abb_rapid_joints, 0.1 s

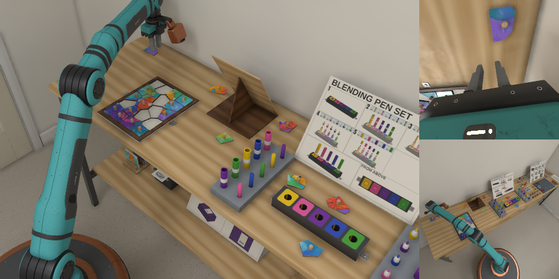R joints -56 37 53 0 89 107, 587 791 72, 0 0 -100, 77 63 0, 27. Base. Camera 370 -842 1092, 19 69 -69, 96 -27 -1
MoveAbsJ [-56.4,37.4,53.4,-0.2,88.8,107.1], vmax, fine, tool0;
g_MoveTo 26.8;
Set_base [0.0,0.0,0.0];

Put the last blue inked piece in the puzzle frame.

MoveAbsJ [-58.5,45.1,39.8,-0.2,94.9,121.1], vmax, fine, tool0;
Set_base [-0.1,-0.2,0.0];
